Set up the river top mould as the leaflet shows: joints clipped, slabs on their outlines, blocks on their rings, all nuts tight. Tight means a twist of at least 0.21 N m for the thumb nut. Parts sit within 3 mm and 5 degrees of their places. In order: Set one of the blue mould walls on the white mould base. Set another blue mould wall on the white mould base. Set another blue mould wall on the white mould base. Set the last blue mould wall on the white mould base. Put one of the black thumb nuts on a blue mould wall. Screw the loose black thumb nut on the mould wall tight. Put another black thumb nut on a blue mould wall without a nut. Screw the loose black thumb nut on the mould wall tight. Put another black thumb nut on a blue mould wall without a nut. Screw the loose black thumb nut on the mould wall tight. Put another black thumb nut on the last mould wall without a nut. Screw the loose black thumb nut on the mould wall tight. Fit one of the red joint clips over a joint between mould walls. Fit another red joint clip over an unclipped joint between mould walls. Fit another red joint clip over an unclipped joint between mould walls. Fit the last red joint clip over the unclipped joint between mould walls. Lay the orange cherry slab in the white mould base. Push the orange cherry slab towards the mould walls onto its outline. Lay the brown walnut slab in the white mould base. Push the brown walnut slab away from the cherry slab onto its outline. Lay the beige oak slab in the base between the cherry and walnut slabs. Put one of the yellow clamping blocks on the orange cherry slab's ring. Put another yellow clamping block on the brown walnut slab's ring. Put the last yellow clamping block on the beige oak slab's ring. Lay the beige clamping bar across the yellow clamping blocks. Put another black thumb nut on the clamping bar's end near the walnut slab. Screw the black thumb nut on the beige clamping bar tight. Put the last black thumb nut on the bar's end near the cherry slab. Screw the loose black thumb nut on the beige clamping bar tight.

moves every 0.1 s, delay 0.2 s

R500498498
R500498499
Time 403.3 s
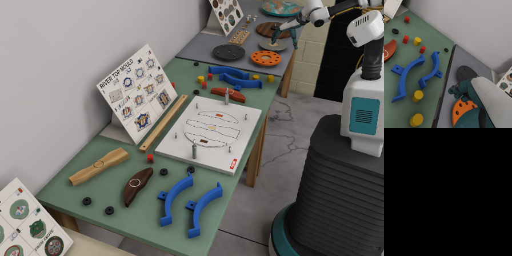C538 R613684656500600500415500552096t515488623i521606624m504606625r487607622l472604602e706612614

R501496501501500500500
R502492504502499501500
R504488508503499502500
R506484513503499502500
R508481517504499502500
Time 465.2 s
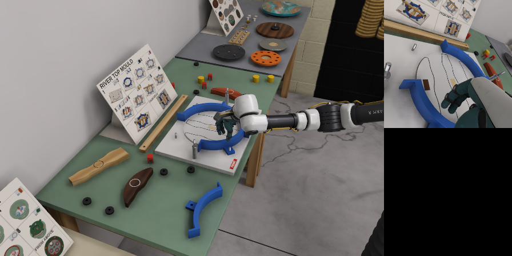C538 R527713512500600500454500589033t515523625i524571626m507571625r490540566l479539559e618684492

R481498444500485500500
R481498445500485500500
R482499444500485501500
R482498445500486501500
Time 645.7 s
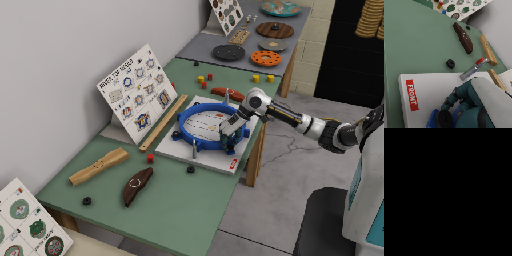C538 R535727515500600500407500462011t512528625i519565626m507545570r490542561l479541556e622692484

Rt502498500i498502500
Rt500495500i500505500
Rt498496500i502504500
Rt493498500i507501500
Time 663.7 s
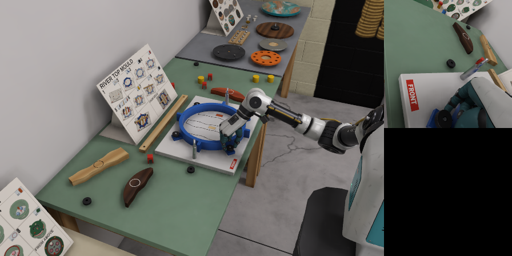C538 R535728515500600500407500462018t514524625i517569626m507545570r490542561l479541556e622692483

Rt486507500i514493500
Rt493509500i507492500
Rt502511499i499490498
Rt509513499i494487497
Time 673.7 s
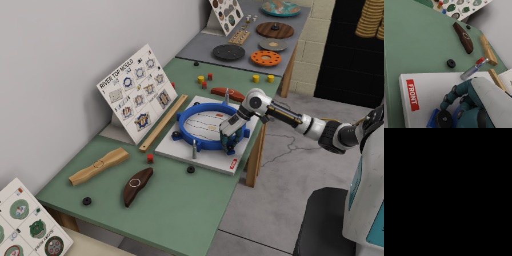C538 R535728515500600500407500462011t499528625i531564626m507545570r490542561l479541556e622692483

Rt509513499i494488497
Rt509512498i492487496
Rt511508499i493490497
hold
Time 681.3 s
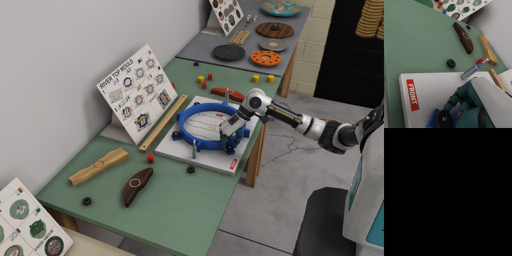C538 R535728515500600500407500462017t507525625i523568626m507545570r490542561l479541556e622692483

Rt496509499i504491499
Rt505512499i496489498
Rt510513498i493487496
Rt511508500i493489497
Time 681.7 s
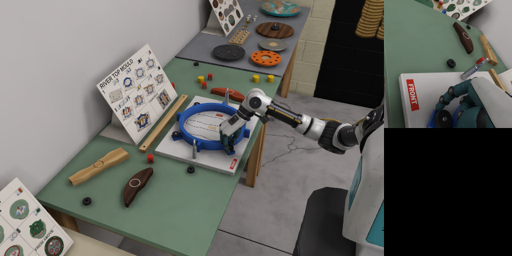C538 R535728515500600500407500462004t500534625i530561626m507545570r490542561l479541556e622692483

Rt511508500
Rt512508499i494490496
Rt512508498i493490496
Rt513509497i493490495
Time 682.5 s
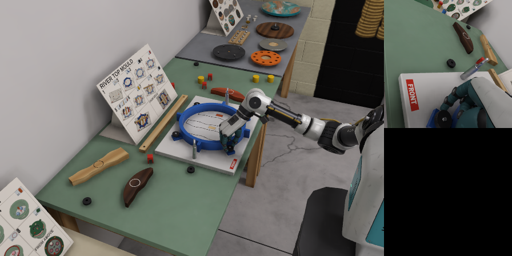C538 R535728515500600500407500462012t511528625i519566626m507545570r490542561l479541556e622692483

Rt503500499i497500499
Rt501497500i499503500
Rt500496500i500504500
Rt497497500i504502500
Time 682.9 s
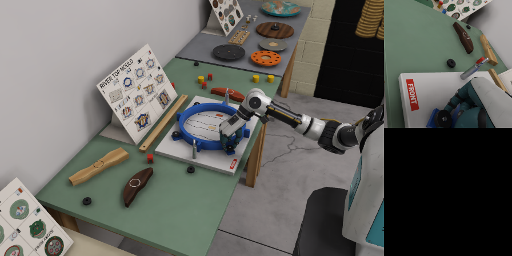C538 R535728515500600500407500462015t515526625i515567626m507545570r490542561l479541556e622692483

Rt491500500i510499500
Rt485504500i514495500
Rt485507500i513493500
Rt493509499i507492499
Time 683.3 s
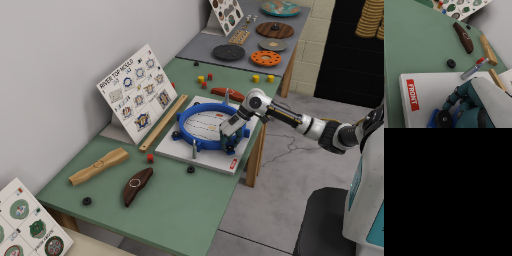C538 R535728515500600500407500462016t506525625i525568626m507545570r490542561l479541556e622692483

Rt502511499i499490498
Rt509513498i494488497
Rt510512499i493488497
Rt511507500i494491498
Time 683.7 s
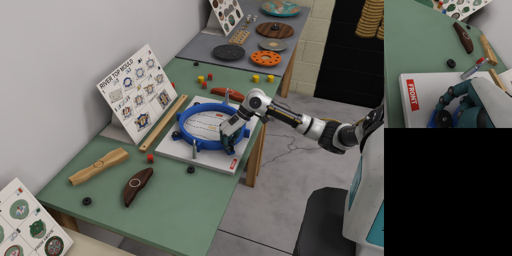C538 R535728515500600500407500462002t501534624i530559625m507545570r490542561l479541556e622692483

Rt511507499i494491497
Rt511507498i493491496
Rt512508498i493491496
Rt512509497i493490496
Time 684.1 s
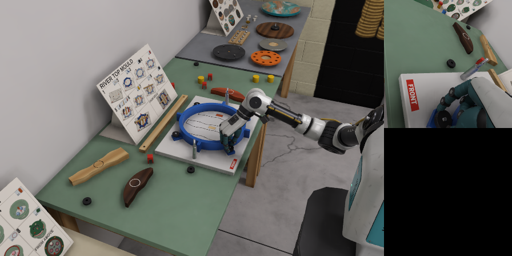C538 R535728515500600500407500462006t504532625i527561626m507545570r490542561l479541556e622692483

Rt512511497i494489496
Rt511512496i494488496
Rt510513496
hold
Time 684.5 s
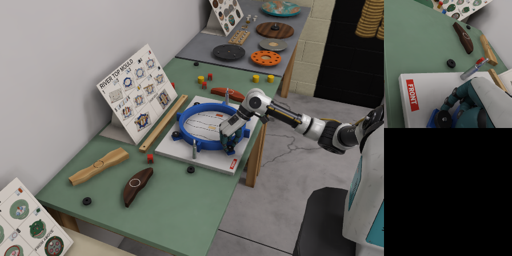C538 R535728515500600500407500462012t513528625i518565626m507545570r490542561l479541556e622692483

Rt502498500i498502500
Rt501496500i499505500
Rt499496500i501504500
Rt493498500i507502500
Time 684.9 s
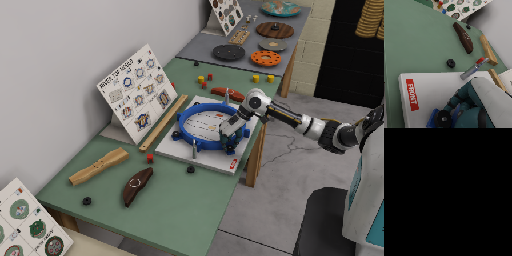C538 R535728515500600500407500462015t515526625i515567626m507545570r490542561l479541556e622692483

Rt486503500i512497500
Rt484507500i514494500
Rt490508499i510492499
Rt499510499i502491499
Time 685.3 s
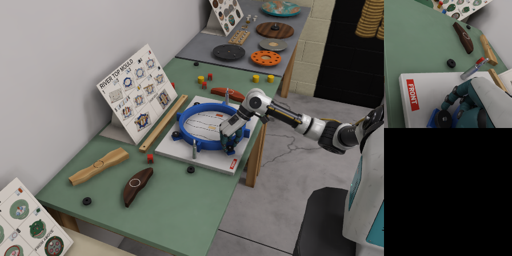C538 R535728515500600500407500462012t500527625i529565626m507545570r490542561l479541556e622692483

Rt507512499i496489498
Rt510513499i493487497
Rt511508500i494490497
Rt510507499i493491497
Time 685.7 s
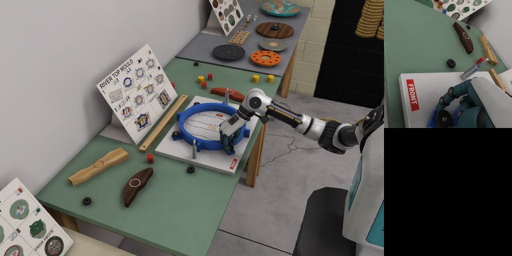C538 R535728515500600500407500462003t501534625i530559626m507545570r490542561l479541556e622692483

Rt511507498
Rt511508498i493491496
Rt512509498i493490496
Rt512510497i493490496
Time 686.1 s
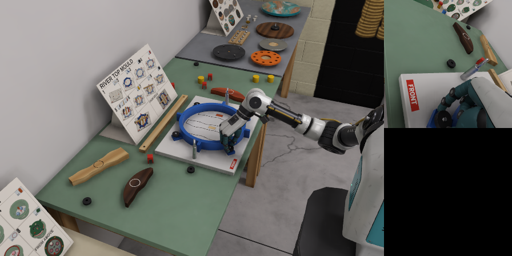C538 R535728515500600500407500462008t505531625i525562626m507545570r490542561l479541556e622692483

Rt512511497i494489496
Rt511513496i496488496
Ri497487496
Rt503500499i497501499
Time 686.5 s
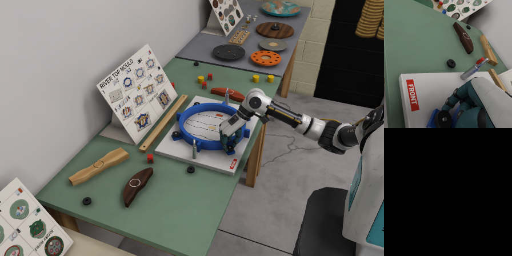C538 R535728515500600500407500462012t513528625i518565626m507545570r490542561l479541556e622692483

Rt502497500i499504500
Rt500496500
Rt496498500i505502500
Rt489501500i511499500
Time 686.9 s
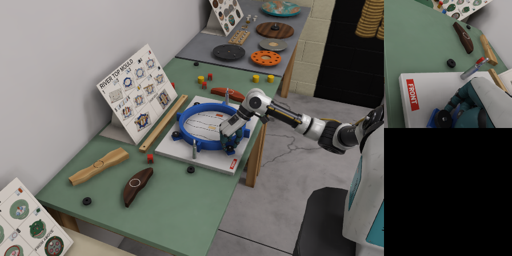C538 R535728515500600500407500462017t516525625i515569626m507545570r490542561l479541556e622692483

Rt484505500i514495500
Rt486507500i512493500
Rt494509499i505492499
Rt504511499i498490498
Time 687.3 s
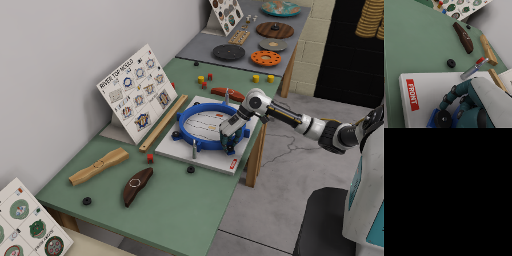C538 R535728515500600500407500462012t500527625i530565626m507545570r490542561l479541556e622692483

Rt509514499i493487497
Rt511508499
Rt511508499i494490497
Rt511508499
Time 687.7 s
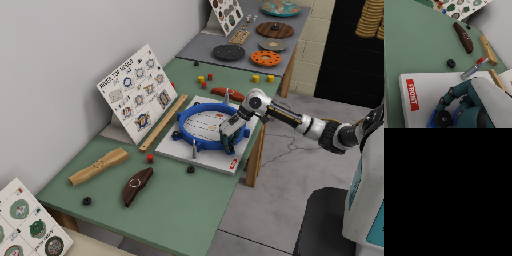C538 R535728515500600500407500462004t501533625i529560626m507545570r490542561l479541556e622692483

Rt512508498i494490496
Rt512509498i493490496
R501499499t513510497i492490496
Rt513511497i493489496
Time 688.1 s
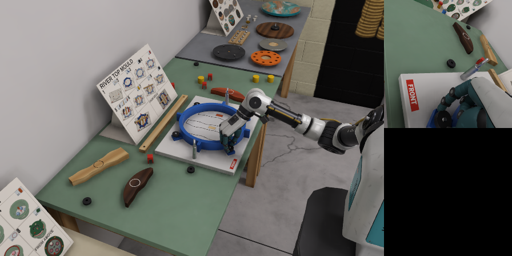C538 R535728515500600500407500462009t505530625i525563626m507545570r490542561l479541556e622692483

Rt512512496i494488495
Rt511514496i496487496
Rt505500499i496500499
Rt503498500i499502500
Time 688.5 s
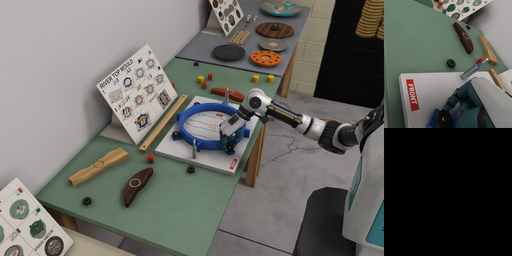C538 R535728515500600500407500462013t512528625i516566626m507545570r490542561l479541556e622692483

Rt502496500i500504500
Rt499497500i502502500
Rt492499500i508500500
Rt486504500i513496500
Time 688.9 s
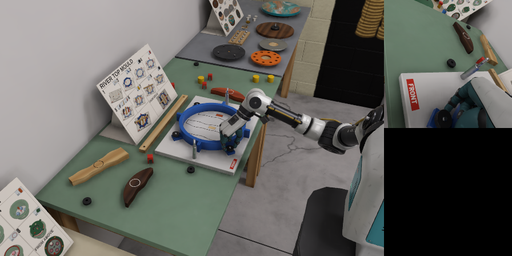C538 R535728515500600500407500462018t514524625i516569626m507545570r490542561l479541556e622692483

Rt485507500i514493500
Rt492509500i509492500
Rt501510500i501491499
Rt508513499i495488497
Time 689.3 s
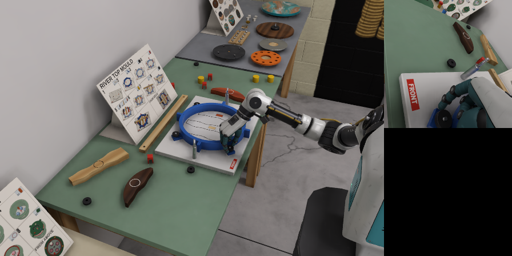C538 R535728515500600500407500462010t499529625i531563626m507545570r490542561l479541556e622692483

Rt509513498i492486496
Rt511508499i493489496
hold
Rt512508499i494490496
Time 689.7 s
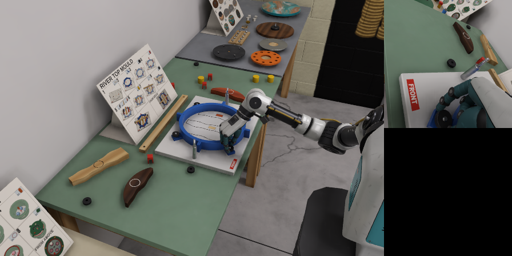C538 R535728515500600500407500462004t501533625i529561626m507545570r490542561l479541556e622692483

Rt512509498i493490496
Rt513509497i492490496
Rt514510497i493489496
Rt514511497i494488496
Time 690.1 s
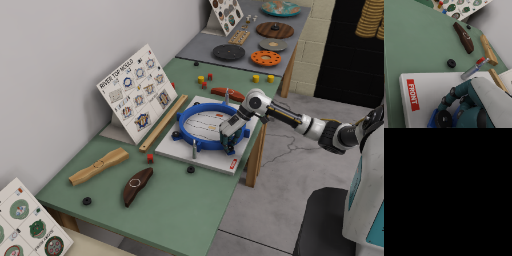C538 R535728515500600500407500462008t504531625i524564626m507545570r490542561l479541556e622692483

Rt513512497i495487496
Rt512513497
Rt508498500i497502500
Rt507495500i498505500
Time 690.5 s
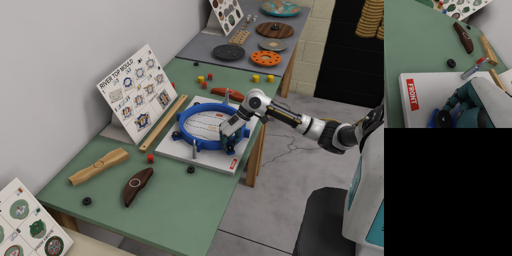C538 R535728515500600500408500462011t509528624i516565626m507545570r490542561l479541556e622692483

Rt506495500i500505500
R500498498500501500500t496498500i505502500
Rt488502500i511498500
Rt485506500i515494500
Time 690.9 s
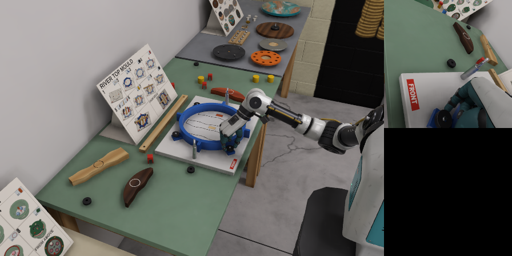C538 R535728515500600500407500463019t512523625i518570626m507545570r490542561l479541556e622692483

Rt488508500i511492499
Rt496509500i504491499
Rt505512499i497489498
Rt510513499i493487497
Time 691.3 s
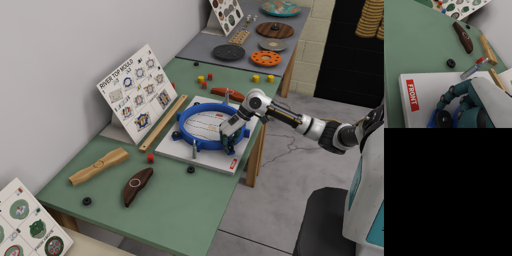C538 R535728515500600500407500463007t499531625i531562626m507545570r490542561l479541556e622692483

Rt511508499i494490497
Rt511507499i494491497
Rt511507499i494491497
Rt512508498i493491496
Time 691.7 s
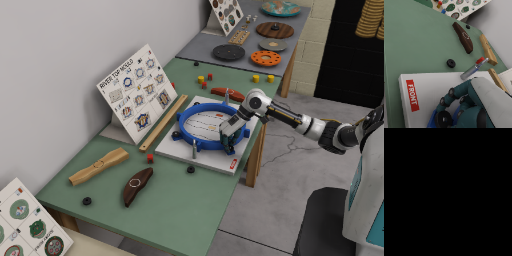C538 R535728515500600500407500463003t501534625i528559626m507545570r490542561l479541556e622692483

Rt513508498i493492496
Rt515509498i493491496
Rt516509497i494491496
Rt516510497i494490496
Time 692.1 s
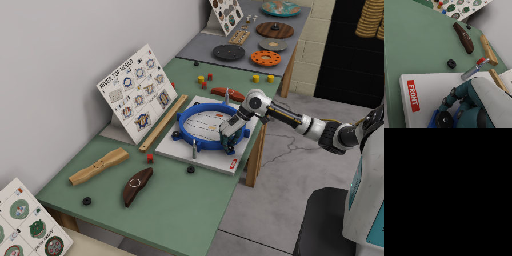C538 R535728515500600499407500462007t502531624i523562626m507545570r490542561l479541556e622692483

Rt516511497
Rt512511498i497489497
R501497501t511504500i498496499
Rt510496501i499503500
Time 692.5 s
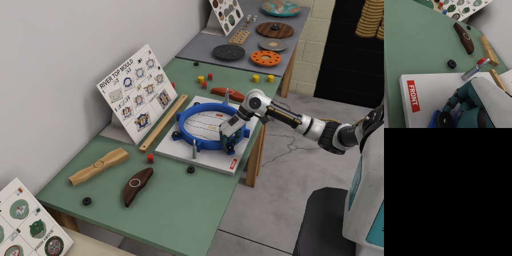C538 R535728515500600500407500462011t506529623i516565626m507545570r490542561l479541556e622692483

Rt508494501i500505500
hold
hold
hold
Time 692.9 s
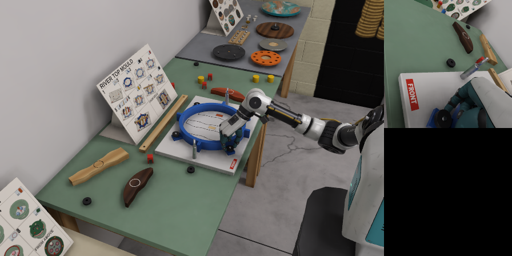C538 R535728515500600500407500463018t515524625i515569626m507545570r490542561l479541556e622692483

hold
Rm500500501
Ri500501500m499500502r500499503l500499502
Rr500498504l500498503
R500498499500499500500t500498500i500502500m499500502
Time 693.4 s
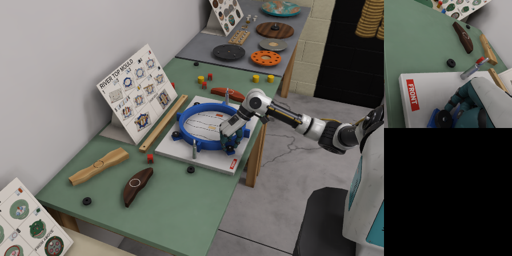C538 R535728515500600500407500463019t515523625i515570626m507545570r490542562l479541556e622692483

R500498499500493500500m500500502r500500502
R500498498501486500500r500500501l500500501
R499498498501479501500m500499501
R499498498500474500500m500499501
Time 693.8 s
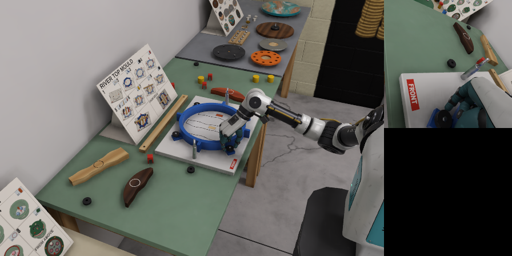C538 R535728515500600500409500458021t515522625i515572626m506545573r490540566l478539559e620692484

R499497499500475500500
R500497499500480500500m500500501
R500498498500489500500
hold
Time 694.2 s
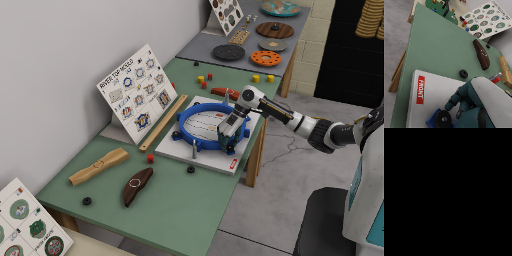C538 R535728515500600500427500431021t515522625i515572626m506544574r490540566l478539560e610690484

hold
R501498499
hold
Rt500506500i500494500
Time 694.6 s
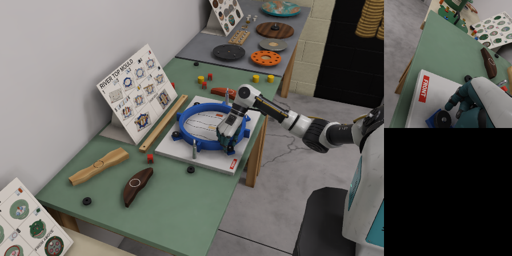C538 R535728515500600500432500427021t515522625i515572626m506544574r490540566l478539560e608690484

hold
Ri500494500
Rt499500500i500493500
Rt500504499i500495499
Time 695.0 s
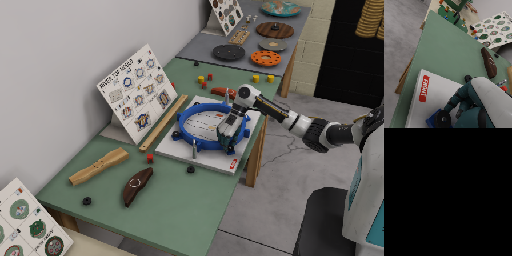C538 R535728515500600500432500427014t515526625i515567626m506544574r490540566l478539560e609690484

Rt501517496i502484495m500500498r500500498l501500498
Rt503528490i505474489m500500497r500500497
Rt503532488i505470487m500500497l501501497
R501497499500502500500t503532487i504470486m500500497r500500497
R502497498500507500500m500500497r500500497l501500498
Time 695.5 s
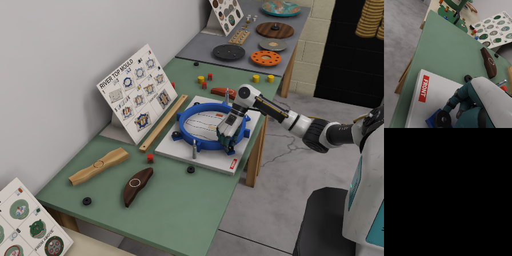C538 R535728515500600500432500427011t516528624i519564626m506544571r490540563l479540557e608690484

R502497498500512500500m500500497l500500498
R501498499500515500500t505531488m500500497r500500497l500500498
R500498499500516500500
R500497500501516500500t509531488m500500497r500501497l500501498
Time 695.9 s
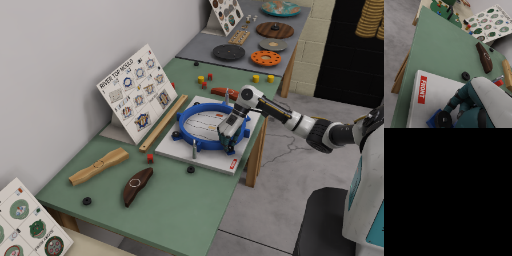C538 R535728515500600500421500439011t511528624i516564625m506544568r490540560l479540554e613691484

R500497500501514500500
R500497500501510500500t512532488i505470487m500500497r500501498l500501498
R500497500500508500500
R500497500500507500500
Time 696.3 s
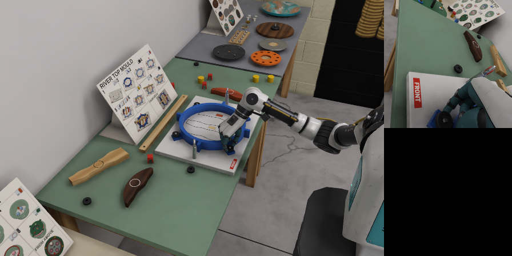C538 R535728514500600500412500452011t509528624i516564625m506544564r490541557l478541552e619692483

R500497501500506500500t515532487m500501499r500501499l500501499
R500498499500498500500
hold
Rt517532487i505471487r499501499
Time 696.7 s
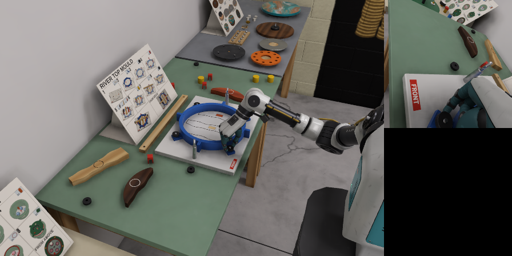C538 R535728514500600499411500453011t509528624i516564625m506545563r490542556l478542551e620692483

hold
hold
Rt510519495i503483495
R500497499t501502500i501498500
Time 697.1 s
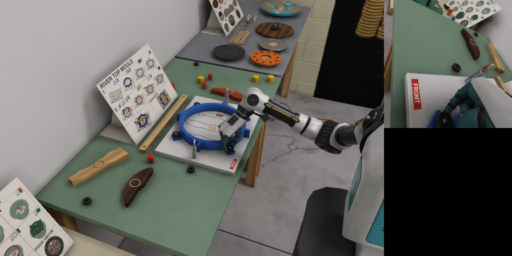C538 R535728514500600499412500452012t509527624i516564626m506545563r490543556l478542551e619692483

Rt500498500i500502500r501500500
R500495499t500496500i499504500
R501487499t502493499i499508499m500499502r500499502l500499501
R501479499501500500500t505494500i500508500m500499506r500499504l501498503
R501472499t505497500i500504500l501498506
R500472498t504500500m500500506r500499507l500499504
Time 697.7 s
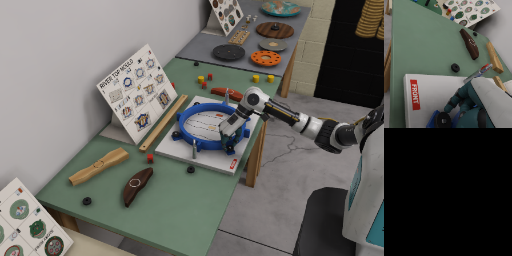C538 R535724515500600500412500453022t511520624i515572625m506544565r490542558l478541552e620690485

R500480498t502502500m500500506r500499505
R500491498r500499505l500500502
R500497499
hold
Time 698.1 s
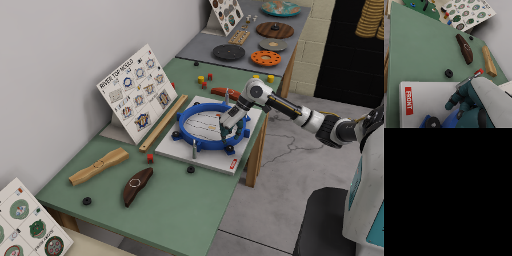C538 R535717514500600500412500453022t514521624i515573626m507544572r490540564l478540556e620688487

Rl500500501
R497494497t501499501
R489487493501498500500
R476485486501495501500l501499501
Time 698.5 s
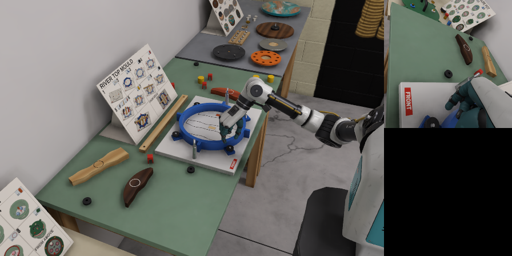C538 R534716514500600500412500453022t515521624i515573626m507544574r490540566l478540558e620688487

R462491478500493500500
R452497473500491500500
R448498470500490500500
R448499470501489500500
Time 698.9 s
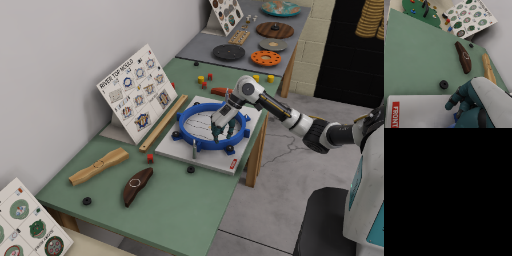C538 R519713506500600500417500444023t515520625i515573626m507544574r490540566l479539559e601692480

R449501470500490500500
R455510473501491500500
R464524478501493500500
R477533485501495500500
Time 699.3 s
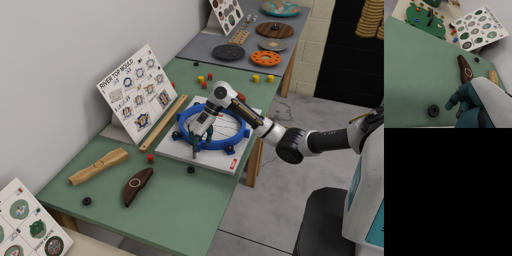C538 R500716496500600500425500434023t515520625i515573626m507544574r490540566l479539559e578689468

R489533493
R498523498
R501510499
R501501498500500501500
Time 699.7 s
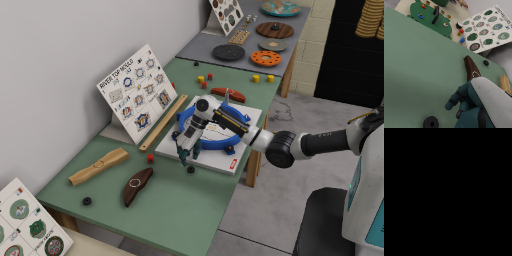C538 R495727493501600500427501432023t515520625i515573626m507544574r490540566l479539559e572688464

hold
hold
hold
hold
hold
